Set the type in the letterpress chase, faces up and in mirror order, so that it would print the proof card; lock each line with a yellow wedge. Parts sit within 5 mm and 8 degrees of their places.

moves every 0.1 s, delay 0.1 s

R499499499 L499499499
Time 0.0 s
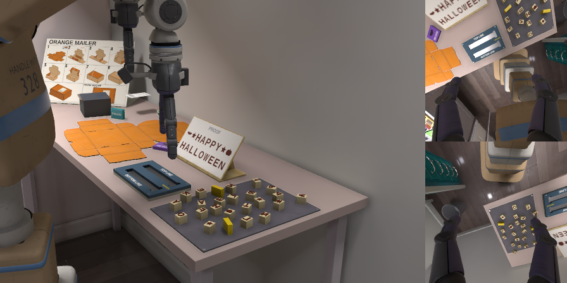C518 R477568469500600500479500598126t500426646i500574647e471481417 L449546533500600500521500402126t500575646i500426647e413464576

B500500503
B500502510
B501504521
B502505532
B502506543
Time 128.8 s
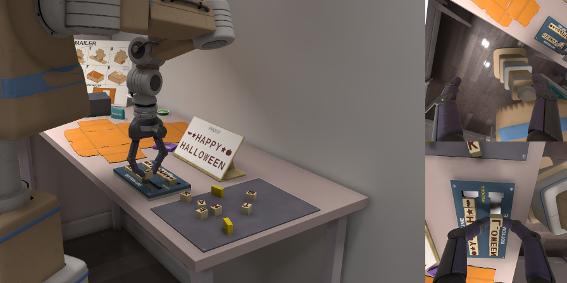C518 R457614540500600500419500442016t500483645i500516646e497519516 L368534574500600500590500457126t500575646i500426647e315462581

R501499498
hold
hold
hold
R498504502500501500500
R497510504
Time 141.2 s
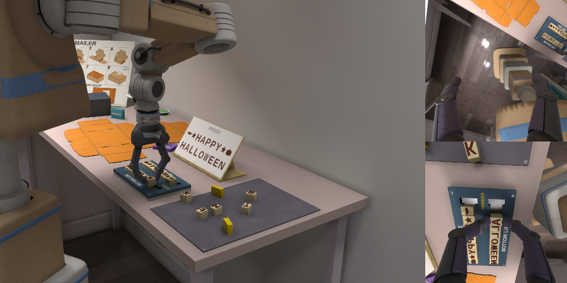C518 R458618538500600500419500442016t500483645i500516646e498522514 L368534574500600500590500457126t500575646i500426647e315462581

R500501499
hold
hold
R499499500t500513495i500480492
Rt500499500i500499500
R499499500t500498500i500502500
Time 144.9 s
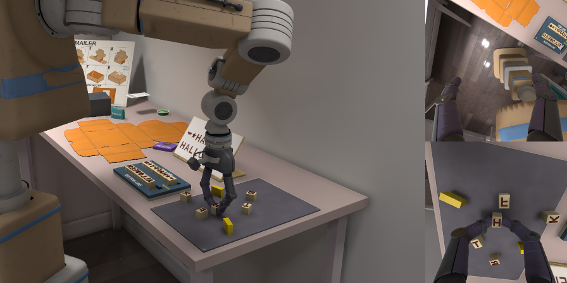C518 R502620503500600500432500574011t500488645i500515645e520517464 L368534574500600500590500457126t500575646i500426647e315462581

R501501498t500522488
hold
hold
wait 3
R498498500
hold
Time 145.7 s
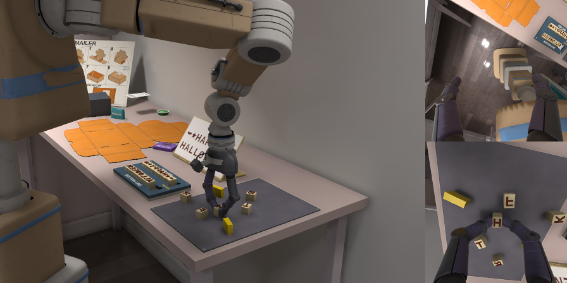C518 R503621502500600500432500574011t500488645i500515645e520517463 L368534574500600500590500457126t500575646i500426647e315462581

hold
R499499500
hold
Rt500517492i500473487
Rt500506498i500490497
R499497500t500499500i500501500
Rt500497500i500503500
R499496499t500495500i500505500
R498491499t500488500i500510500
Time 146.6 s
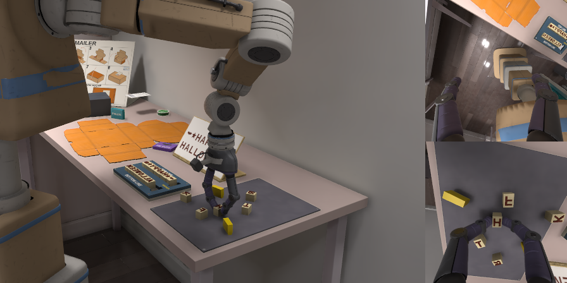C518 R503621503500600500432500574016t500485645i500518646e521517463 L368534574500600500590500457126t500575646i500426647e315462581

R498484499i500508500
R499481500500502500500i500505500
R499481500500507500500
R499488499500517500500t500500501
R499494500500528500500i500500501
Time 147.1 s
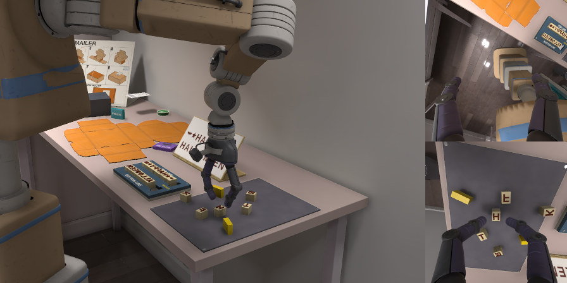C518 R503613503500600501437500578035t500474645i500526646e521514460 L368534574500600500590500457126t500575646i500426647e315462581

R499498499499538500500
R499499500500544500500
R499499500500546500500
R499498499500547500500e500499502
R498498499500547500500
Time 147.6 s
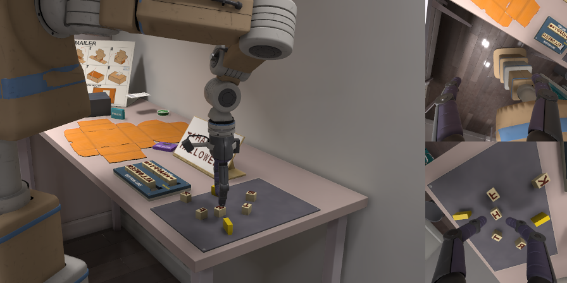C518 R503613503500600500495500600035t500474646i500526647e521515460 L368534574500600500590500457126t500575646i500426647e315462581

R498499500500546500500
R499501499500542500500
R499503499500536500500
R499505499500524499500
R499505500500513499500
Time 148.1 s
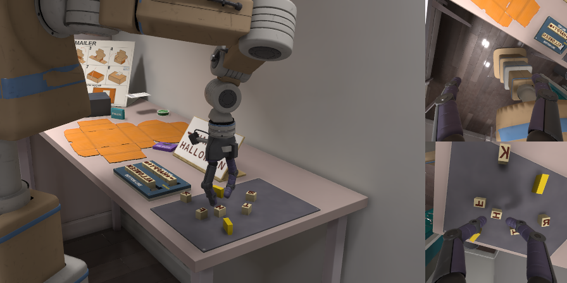C518 R503614503499600500565500576035t500474646i500526647e521516460 L368534574500600500590500457126t500575646i500426647e315462581

R499502500
hold
hold
R499509500t500506500i500494500
R499517500501498500500
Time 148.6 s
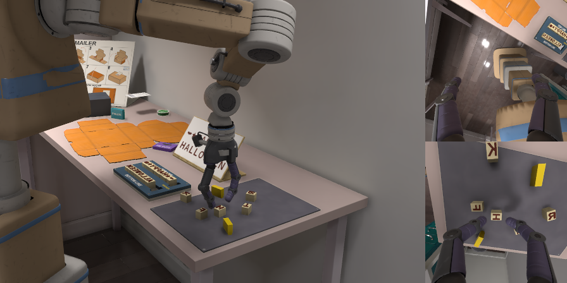C518 R503616503500600500573500568035t500474646i500526647e520517461 L368534574500600500590500457126t500575646i500426647e315462581

R498514500t500506500i500494500
Rt500506500i500494500
R499499499500500500500t500506500i500494500
R499497499t500503500i500497500
R499490499t500509496i500485494
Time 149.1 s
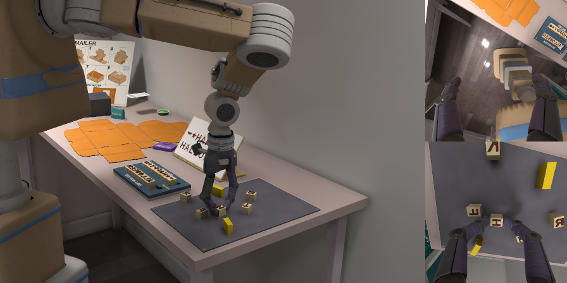C518 R503621503500600500572500569020t500482647i500519647e520519462 L368534574500600500590500456126t500575646i500426647e315462581

R499481500t500518491i500471486
R498476501500497500500t500525486i500462478
R495477503500492500500i500464479
R489483507500480500500t500525488i500463479e501492511
R482491511500467500500t500524488
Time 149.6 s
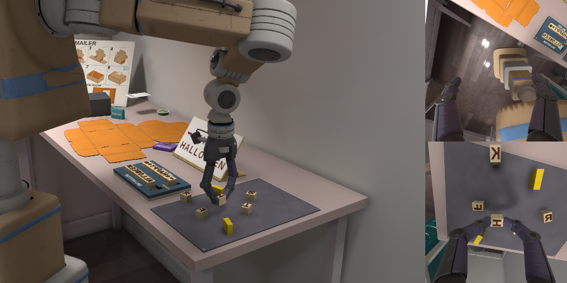C518 R503613503500600501569500573016t500485645i500518647e521516460 L368534574500600500590500457126t500575646i500426647e315462581

R477495515500455500500
R475496517499450500500
R473496519500446500500
R473497519500446500500e494501536
R472498519500445500500e493499537
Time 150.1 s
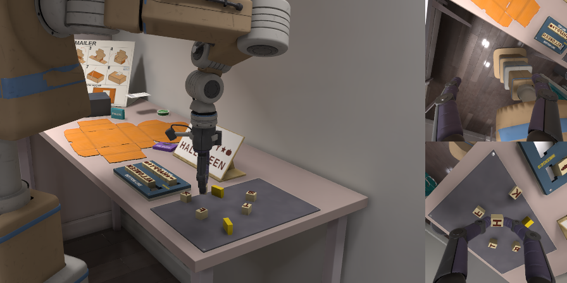C518 R492610511500600500500500600016t500485645i500518647e520516473 L368534574500600500590500457126t500575646i500426647e315462581

R473498519500445500500
R473498518500445500500
R473499518501445500500
R473499518501446500500
R473500518500446500500e483499534
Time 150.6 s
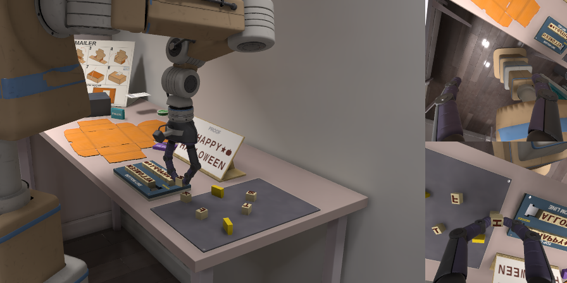C518 R477610522500600500413500548016t500485645i500518647e514517493 L368534574500600500590500457126t500575646i500426647e315462581

R473500519500445500500
R474501518500446500500
R476503516500451500500
R480505513501459500500
R486506508501472500500
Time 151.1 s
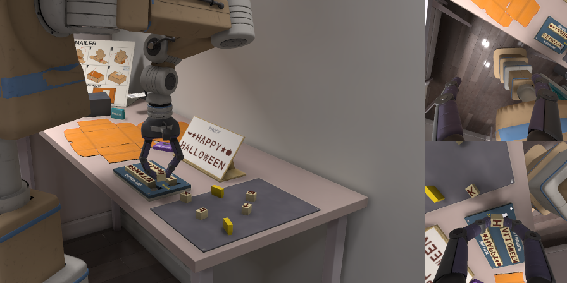C518 R466611530500600500406500467016t500485645i500518647e506517506 L368534574500600500590500457126t500575646i500426647e315462581

R492505504501485500500
R497503501500494500500
hold
hold
hold
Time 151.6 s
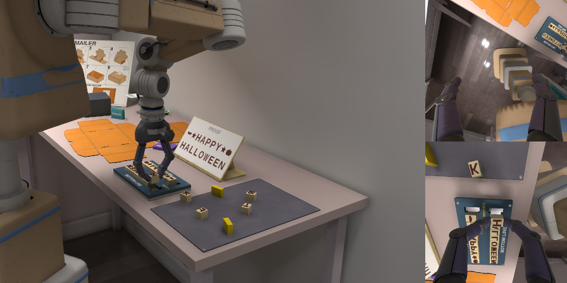C518 R462614533500600500418500442016t500485645i500518647e502519510 L368534574500600500590500456126t500575646i500426647e315462581

hold
hold
R501499498
hold
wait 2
R498505502i500462478
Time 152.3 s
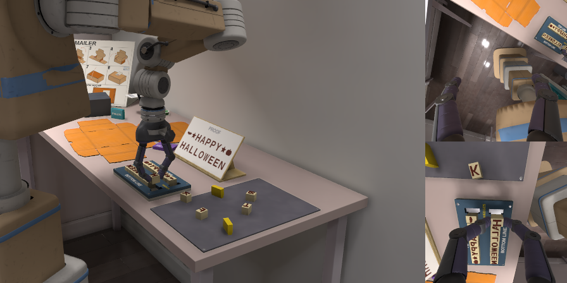C518 R462614533500600500418500443016t500485645i500518647e503519509 L368534574500600500590500457126t500575646i500426647e315462581

R498510504
R498511504
R498508502
R498505501
R499503500
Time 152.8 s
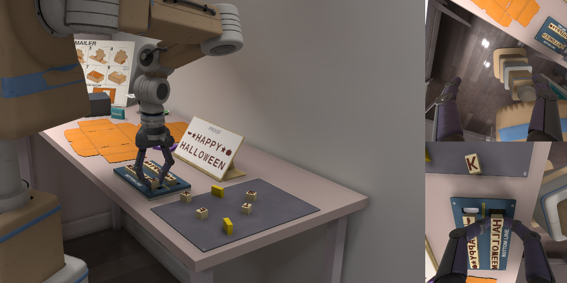C518 R461618534500600500418500443016t500485645i500518647e501522511 L368534574500600500590500457126t500575646i500426647e315462581

hold
R499500499
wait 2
R499499500t500512495i500479491
Rt500501500i500499500
Rt500498500i500502500
R499499500t500497500i500504500
